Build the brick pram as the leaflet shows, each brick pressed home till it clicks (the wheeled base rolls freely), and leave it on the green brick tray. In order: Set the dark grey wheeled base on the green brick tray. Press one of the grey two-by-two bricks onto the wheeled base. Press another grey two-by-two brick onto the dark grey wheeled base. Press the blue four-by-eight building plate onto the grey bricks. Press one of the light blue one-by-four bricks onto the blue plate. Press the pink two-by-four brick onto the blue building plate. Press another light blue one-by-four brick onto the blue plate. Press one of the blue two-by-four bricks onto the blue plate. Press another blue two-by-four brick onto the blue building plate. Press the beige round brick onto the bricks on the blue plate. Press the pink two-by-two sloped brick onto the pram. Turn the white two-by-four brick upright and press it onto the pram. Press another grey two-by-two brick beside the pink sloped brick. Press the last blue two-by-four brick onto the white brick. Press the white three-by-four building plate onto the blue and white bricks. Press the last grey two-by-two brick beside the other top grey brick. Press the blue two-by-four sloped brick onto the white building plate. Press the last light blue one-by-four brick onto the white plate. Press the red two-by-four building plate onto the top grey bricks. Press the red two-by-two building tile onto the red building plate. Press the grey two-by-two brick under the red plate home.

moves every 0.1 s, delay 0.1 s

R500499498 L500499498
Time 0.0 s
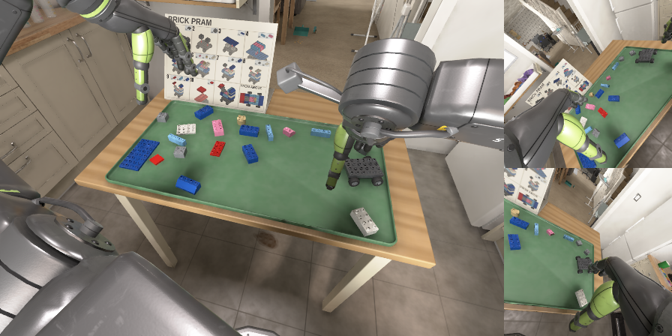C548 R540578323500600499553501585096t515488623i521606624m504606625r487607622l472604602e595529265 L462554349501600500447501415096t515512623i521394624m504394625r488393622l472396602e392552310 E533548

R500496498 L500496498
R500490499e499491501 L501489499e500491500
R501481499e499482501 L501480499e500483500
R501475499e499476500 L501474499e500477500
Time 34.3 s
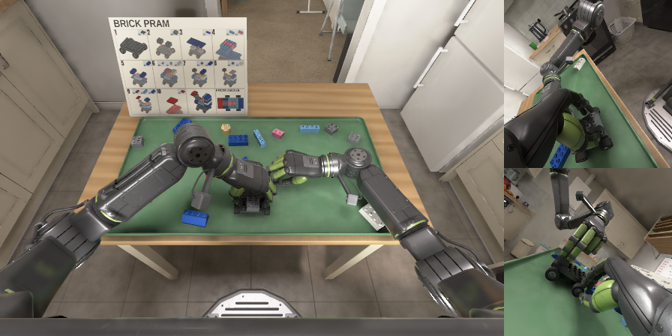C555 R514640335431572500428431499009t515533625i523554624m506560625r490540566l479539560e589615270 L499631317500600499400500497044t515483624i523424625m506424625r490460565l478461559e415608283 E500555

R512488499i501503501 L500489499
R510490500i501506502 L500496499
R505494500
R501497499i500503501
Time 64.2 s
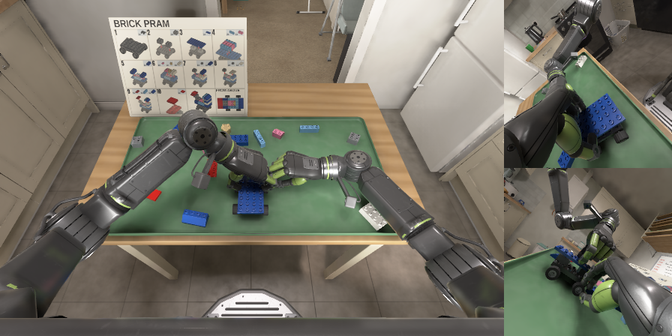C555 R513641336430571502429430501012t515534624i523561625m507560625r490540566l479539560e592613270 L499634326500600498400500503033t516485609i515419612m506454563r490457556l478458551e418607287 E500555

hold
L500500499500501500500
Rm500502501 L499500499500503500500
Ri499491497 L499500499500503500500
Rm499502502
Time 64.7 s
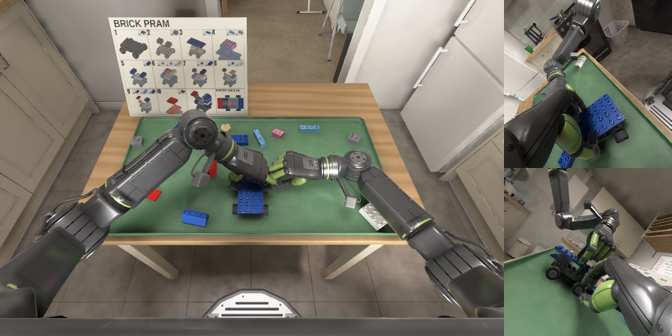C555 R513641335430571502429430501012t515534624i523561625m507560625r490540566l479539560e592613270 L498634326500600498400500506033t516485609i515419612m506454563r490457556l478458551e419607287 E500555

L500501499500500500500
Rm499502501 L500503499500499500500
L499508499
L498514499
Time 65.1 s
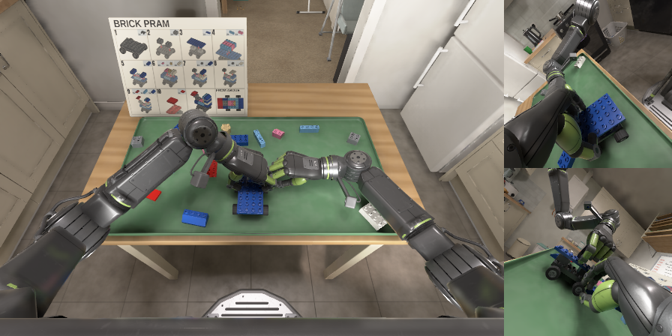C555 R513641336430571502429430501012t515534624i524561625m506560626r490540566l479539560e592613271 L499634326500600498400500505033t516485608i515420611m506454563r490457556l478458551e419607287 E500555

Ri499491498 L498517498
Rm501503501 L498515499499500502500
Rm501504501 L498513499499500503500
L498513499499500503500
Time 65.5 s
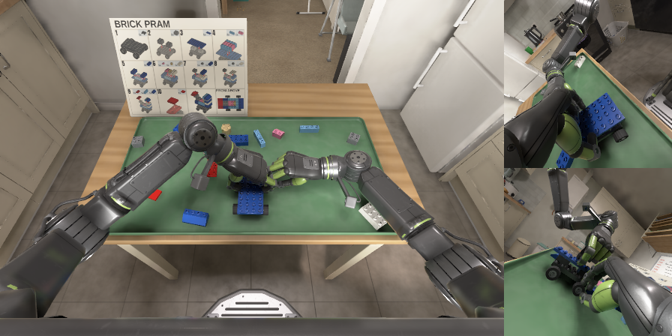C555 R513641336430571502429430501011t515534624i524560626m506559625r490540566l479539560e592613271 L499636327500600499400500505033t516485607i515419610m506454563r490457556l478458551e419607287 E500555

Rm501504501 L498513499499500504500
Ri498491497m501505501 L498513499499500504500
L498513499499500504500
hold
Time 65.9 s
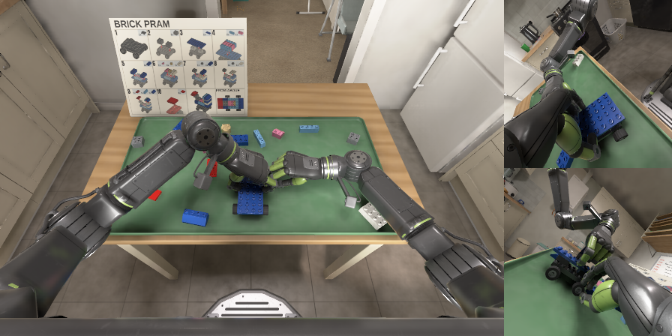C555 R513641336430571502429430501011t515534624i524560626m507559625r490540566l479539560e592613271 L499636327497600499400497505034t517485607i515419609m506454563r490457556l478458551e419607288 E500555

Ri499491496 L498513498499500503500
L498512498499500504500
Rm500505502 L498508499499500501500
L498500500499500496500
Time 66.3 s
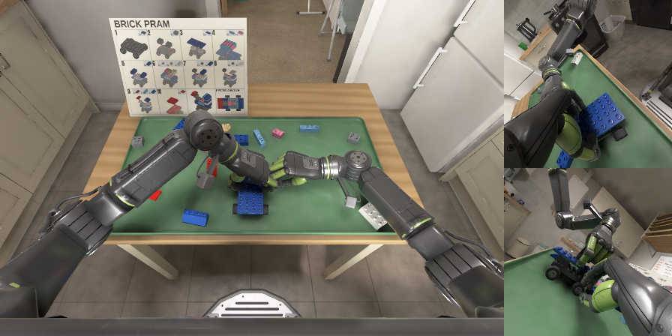C555 R513641336430571502429430501011t515534624i524560625m507559625r490540566l479539560e592613271 L499636327494600500400494505034t516486608i515419609m506454563r490457556l478458551e420606289 E500555

L498497500499500494500
L499497500
L500498499
hold
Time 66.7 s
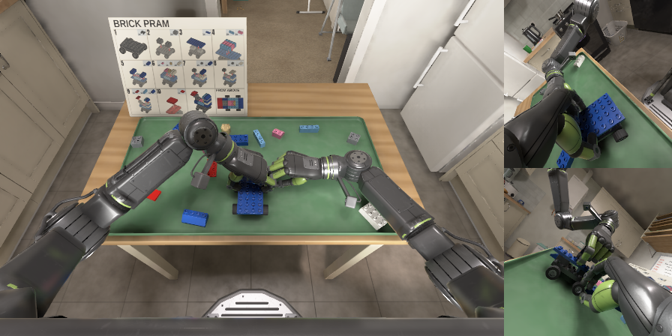C555 R513641336430571502429430501012t515534624i524561625m507560625r490540566l479539560e592613270 L498635326500600498400500505033t516485608i515419612m506454563r490457556l478458551e419607287 E500555

Rm499505502
Ri498490497
hold
hold
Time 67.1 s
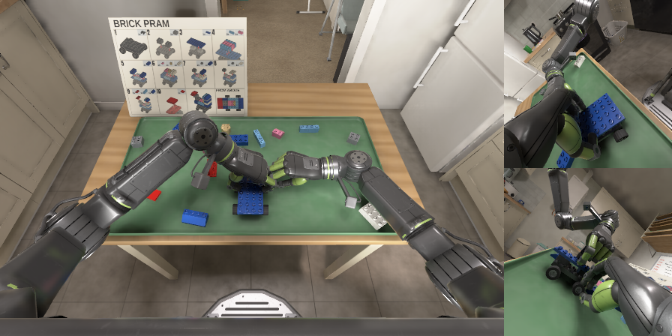C555 R513641335430571502429430501012t515534624i524561625m506561626r490540566l479539560e592613270 L498635326500600499400500505033t516485609i515419612m506454563r490457556l478458551e418607287 E500555

R500499499m500504501 L499497499t500495499i501506499
R501496499 L499494499t500498500i500502500
R504494499m501504501 L500491499t500501502i500499502
R507493498m501503500 L500489499t499504504i499494506
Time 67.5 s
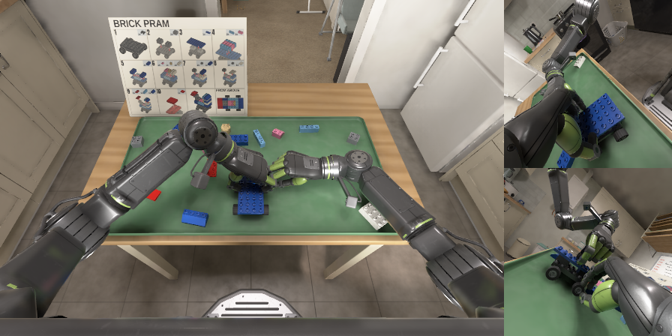C555 R513640335430572501428430501010t515534624i523555624m506563626r490540566l479539560e593612270 L498634326500600499400500505030t517483609i515422611m506454563r490457556l478458551e418606287 E500555

R508492498i500502501m501498499 L500488499t499507508i500494506m500501504r500501504l500501503
R507492499i501508503m500496499 L499487499t499506506m500502507
R504494499i501508503 L499487499m500502507r500502507l501502506
L499488499m500501507l500501504
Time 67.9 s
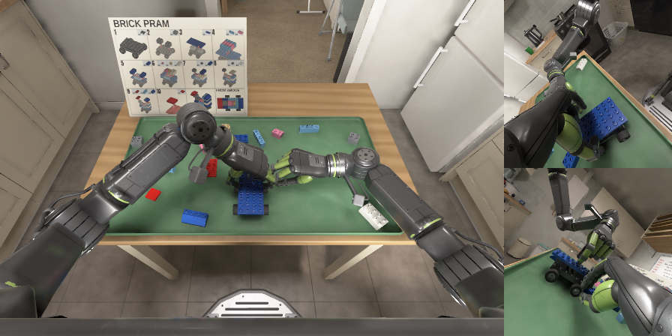C555 R517638335430572502428430501010t515534624i523556625m507562626r490540566l479539560e595611269 L498629326500600499400500505040t515491616i515415618m506456568r490458559l478459554e418605289 E500555

Ri501502500 L499492499m500500505r500499503l500500503
Lr500500502l500500502
Lr500500502
Ri500501500 Lm500500501
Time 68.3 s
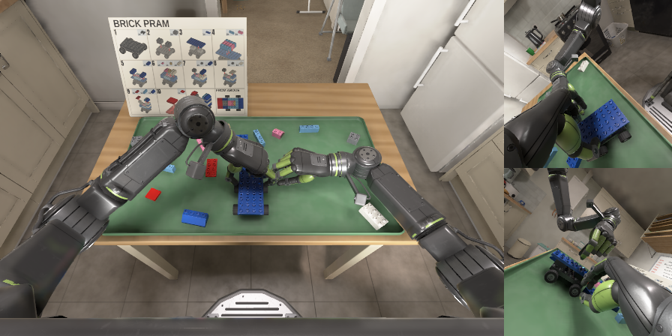C555 R517637335430572501428430501011t515534624i524560625m506561626r490540566l479539560e595611269 L498626326500600498400500505040t515491617i515415618m506457574r490459565l478460558e418604289 E500555

Ll501500501
Lr500501501
R499499499
R498499499 Ll500501501
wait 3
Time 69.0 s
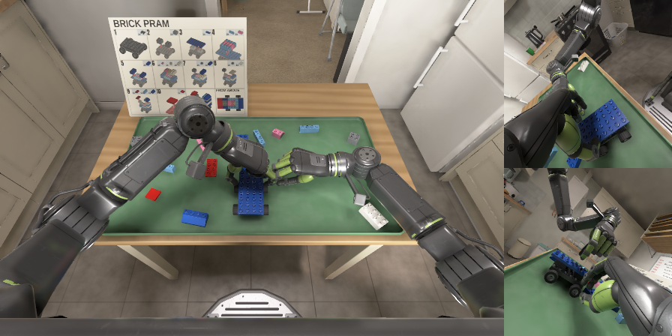C555 R516637335430572501428430501012t515534624i524560625m506561626r490540566l479539560e595611269 L498626326500600498400500505040t515491617i515415618m506457574r490460566l478461560e418604289 E500555

Lt500501501i500499501m500500501
Lt500505504i501494505m499499512
Lt503512507i504486507m498485535
Lt501516506i505483505m499463546
Lt500515502i506487501m501443536
Lt500509499i505494499m502458517
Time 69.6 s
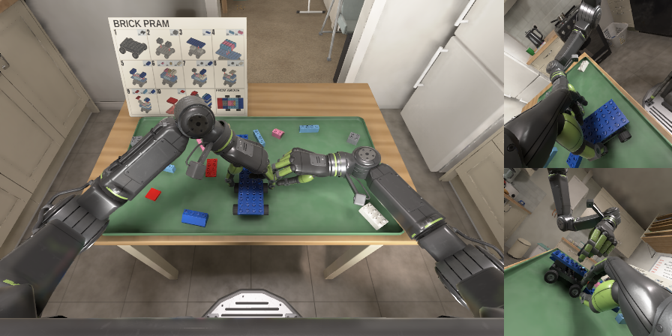C555 R516637335430572501428430501012t515534624i524560625m506561626r490540566l479539560e595611269 L498626326500600498400500505075t517506624i519397625m505434617r490460566l478461560e418604289 E500555

Lt499504499m501473502
Lm500488499
Li501497499
hold
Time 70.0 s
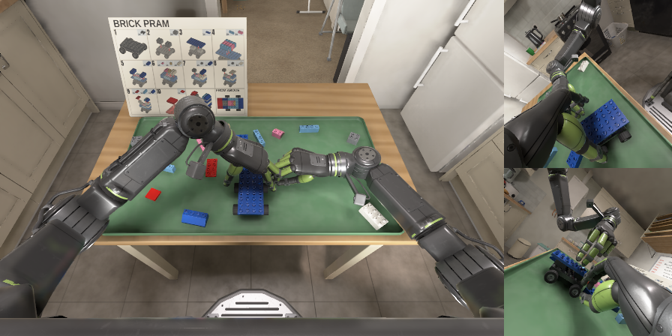C555 R516637335430572501428430501012t515534624i524560625m506561626r490540566l479539560e595611269 L498626326500600498400500505096t516512623i523398625m506396625r490460566l478461560e418604289 E500555

R500497499t500492500i500507500m500507500 L500498499t499488501i501505500m500508500
R500491499t500490500i500510500m500510500 L499493499t499483501i500511500m500513500
R501485502501500498500t500491500 L496488501500500498500m500512500
R505480513500501491500 L485487506500499492500t500488500m500512500
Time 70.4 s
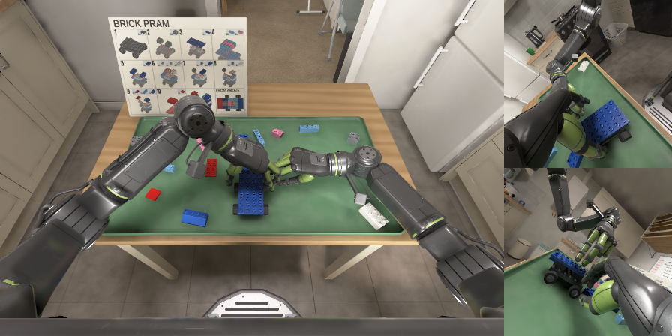C555 R517635335431572502428431501027t515526624i524568625m506568626r490540566l479539560e596610270 L498625326500600499400500505079t515499624i523407627m506404625r490460566l478461560e418603290 E500555

R511480524499502483500e512473527 L474490511499499484500t500486500i500507499m500512500
R515486534499506477500 L464495515499499477500t500485500i500511500m500512500
R517494539498511475500 L461500517499498472500t500488500i500512500m500512500
R518497539496517476500 L463507516499498470500t500490500i500512500m500512500e488518467
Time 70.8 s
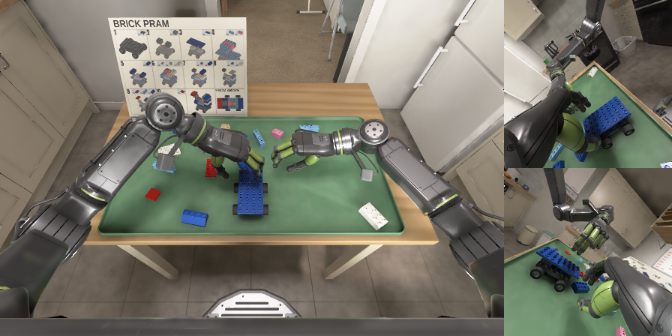C555 R523630347452588504412452507032t515524624i524570625m506570626r490540566l479539560e600598281 L488621331526596498404526504051t515483624i523417625m506418625r490460566l478461560e407607279 E500555

R518496537496522478500 L468514513500499471500t500492500i500512500m500512500e500520472
R518497534495526482500 L480523507500499475500t500492500i500512500m500512500
R516498532494529485500 L492528503500499480500t500491500i500512500m500512500
R515498530494532489500 L498524500500499487500t501497499i500502499m500502499
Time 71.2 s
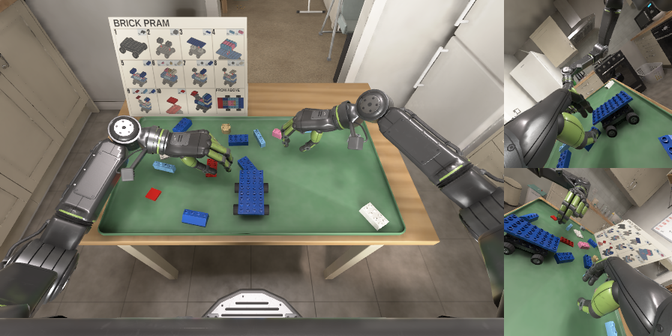C555 R532630363483598507410482540032t515523624i524570625m506570626r490540566l479539560e601589289 L478628336562578498422562501026t515473624i523431626m506433625r490460566l478461560e410615269 E500555

R514498529495533492500 L500515499500500494500t502483495i499509498m500508497r500499498l501499498
R514499528495534494500 L500506499500500498500t500497500i500505500m500502500r500499500l501500500
R514499527496535496500 Lt499500501i501502501r500500501
R515499527497535498500 Lt499506502i501498501m500498501l500500501
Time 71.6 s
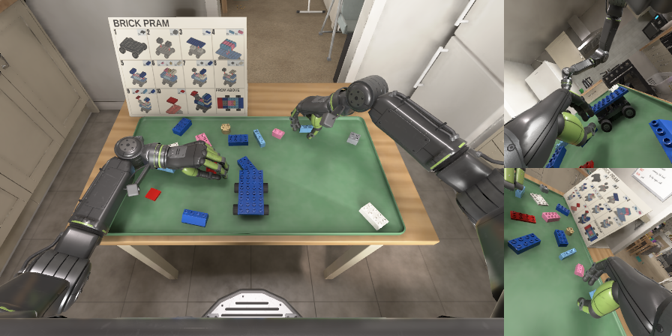C555 R539629376497600503439496579032t515523624i524570625m506570626r490540566l479539560e597586294 L477634336569572499428569501008t516463623i523439625m506440624r490459565l479461559e412616268 E500555

R515500527498534499500 Lt501487495i499507497m500507497r500500498l500499499
R515500526498531499500 Lt500499500i500502500m501500500r500500499l500499500
R513502523499526499500 Lt501491498i499505499m500504499r500500498l500500499
R508506514500517500500 Lt502488495i499507498m500506498r500500497l500500497
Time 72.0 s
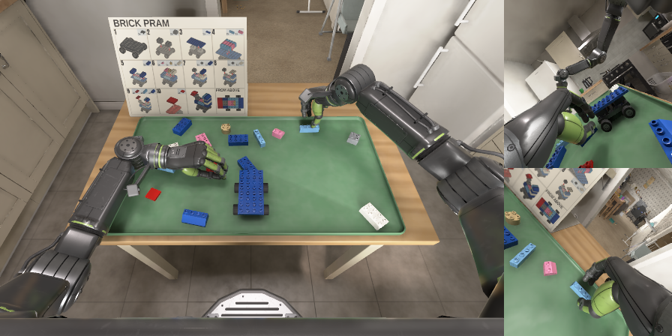C555 R545629388500600500482500598032t515523624i524570625m506570626r490540566l479539560e589585300 L478634336569572499428569501003t515460622i523442624m506442624r490460565l479460559e412616268 E500555

R503509505500509500500 Lt500506502i500498501m500498501r500500501l500501501
R501507500 Ll500500501
Lr500500502
Lr500500501
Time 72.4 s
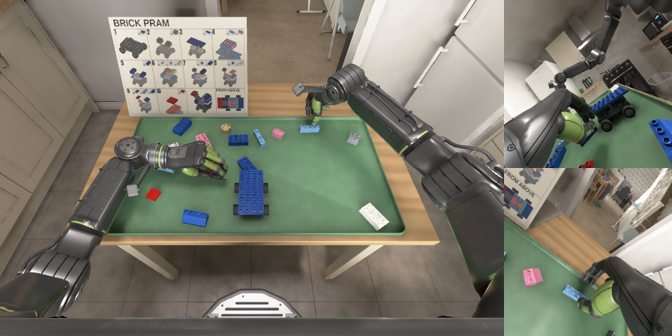C556 R547632391500600500495500600032t515523624i524570625m506570626r490540566l479539560e587586300 L478634336569572499428569501008t515464624i523441625m506441625r490460565l478461559e412616268 E500555

hold
hold
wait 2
R501506499500501500500
R501513499e497502500
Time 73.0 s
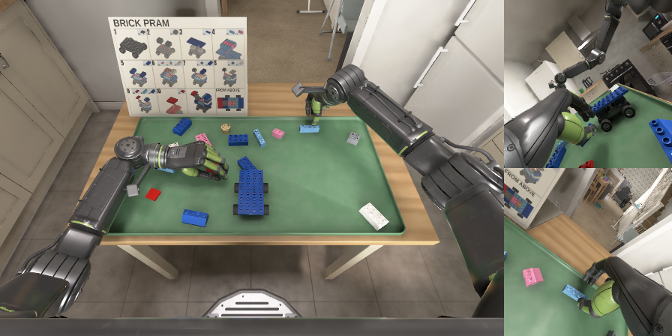C555 R547633391500600500495500600032t515523624i524570625m506570626r490540566l479539560e587587300 L478634336569572499428569501011t515466624i523440626m506440625r490460566l478461559e412616268 E500555

R500519499500501500500
R500520499
R500517498
R500510498
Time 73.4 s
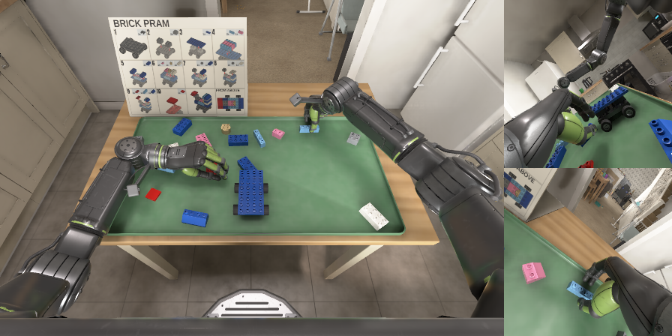C556 R547642391500600500496500600032t515523624i524570625m506570626r490540566l479539560e585589299 L478634336569572499428569501011t515466624i523440626m506440625r490460566l478461559e412616268 E500555

hold
hold
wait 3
R501498499
hold
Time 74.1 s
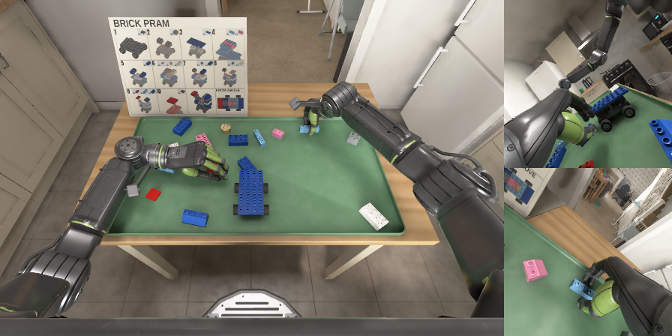C555 R547643391500600500496500600032t515523624i524570625m506570626r490540566l479539560e585590299 L478634336569572499428569501011t515466624i523440626m506440625r490460566l478461559e412616268 E500555

hold
hold
Rt500505500i500496500m500494500
hold
Rt500505500i500496500m500494500
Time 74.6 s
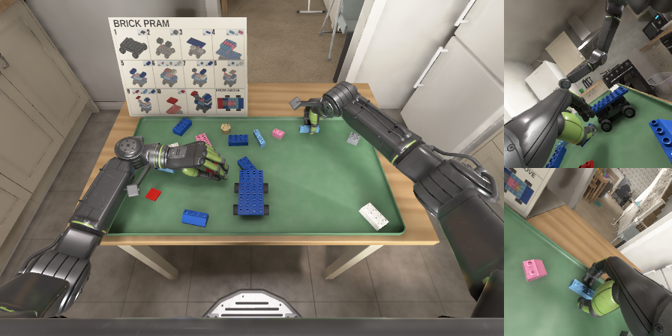C555 R547643391500600500496500600025t515527624i524567625m506566626r490540566l479539560e585590299 L478634336569572499428569501011t515466624i523440626m506440625r490460566l478461559e412616268 E500555

Rt500505500i500496500m500494500
Rt500504500i500496500m500494500
Rt500504500i500496500m500494499
R500499499t500504500i500496500m500494499
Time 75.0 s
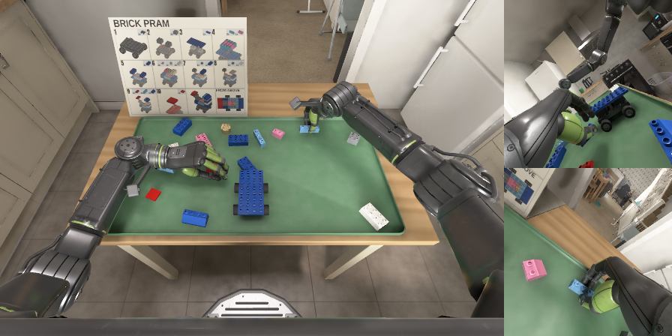C555 R547643391500600500496500600015t515531625i524563625m506560626r490540566l479539560e585590299 L478634336569572499428569501011t515466624i523440626m506440625r490460566l478461559e412616268 E500555

Rt500499500i500496500m500499500
Rt500499500i500495500
Ri500495500
Rt501511497i499498499m500495498r500500499l500500499
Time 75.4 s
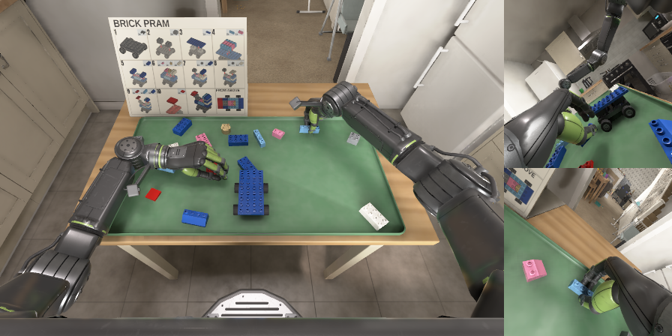C555 R547643391500600500496500600014t515530625i524559626m506559626r490540566l479539560e585590299 L478634336569572499428569501011t515466624i523440626m506440625r490460566l478461559e412616268 E500555

Rt502521493i498495497m499491495r500500497l501500497
Rt503528490i498491496m499488494
Rt502525491i498489496r500500497
R500495499t502523491r500500497l501500497 L503502499
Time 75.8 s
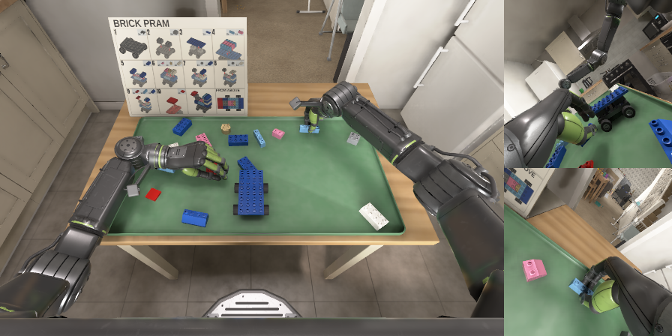C555 R547643391500600500496500600010t516534624i523560625m506558625r490540563l479539557e585590299 L478634336569572499428569501011t515466624i523440626m506440625r490460566l478461559e412616268 E500555

R500487499m499488494r500500497 L508508499
R500474499500498500500r500500497 L513511498
R500459498500492500500r500500497l500500498 L514512498
R495455490500485500500 L511511498
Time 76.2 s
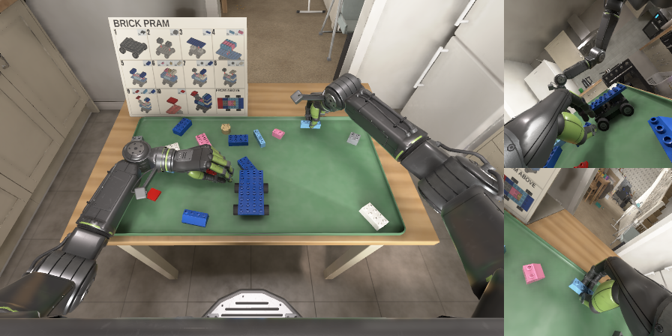C556 R547633391500600500491500600010t516534624i523560625m506558625r491540560l479539554e588586300 L482638336569572499428569501011t515466624i523440626m506440625r490460566l478461559e416618268 E500555

R486461477500479500500 L507508499
R478475465500475500500t501523491r500501498l500501498e520493492 L503506499
R473488458500472500500e518498489 L501505499
R471497454499471501500e514502489 L500504499
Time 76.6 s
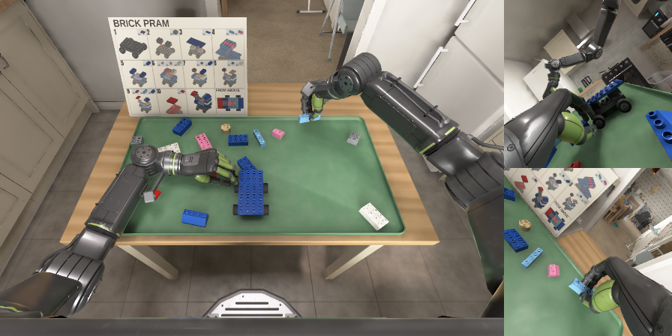C555 R539621378501600501457500590010t516534624i523560625m506558625r491540557l479540552e596583296 L484642336569572499428569501011t515466624i523440626m506440625r490460566l478461559e417619268 E500555

R470500454499470501500r499501499l500501499 L500503499
R471501455499470500500
R471500455499470500500
R471500455499469500500r500502499l500501500 Li501502499
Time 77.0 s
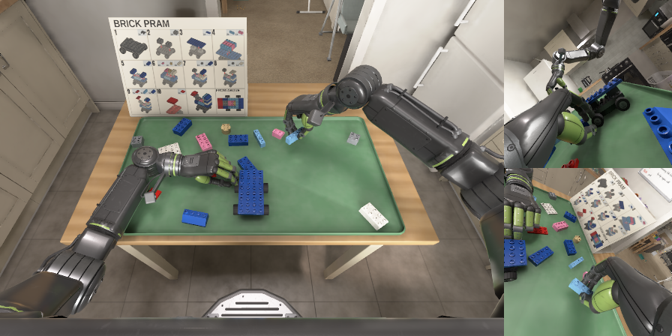C555 R527622359501600501422500563010t515534624i523560625m506558625r490541557l478541551e600584293 L484642336569572499428569501012t515466624i523438626m506440625r490460566l478461559e418619269 E500555

R471500455499470500500
R470500453499471501500
R469500451499472501500 Li499503499
R470501453500475500500
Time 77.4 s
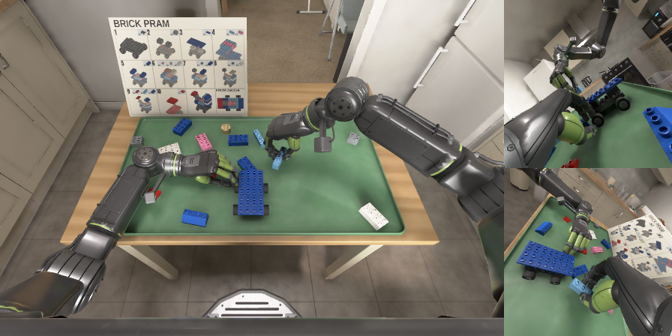C555 R514622339500600500403500523010t515534624i523560625m506558625r490543556l478542551e598586293 L484643336569572499428569501012t515467624i525438625m506440625r490460566l478461559e418619269 E500555

R471502456500480500500
R478506466499486500500
R489511482499492500500 Li499504500
R497511494t500522491
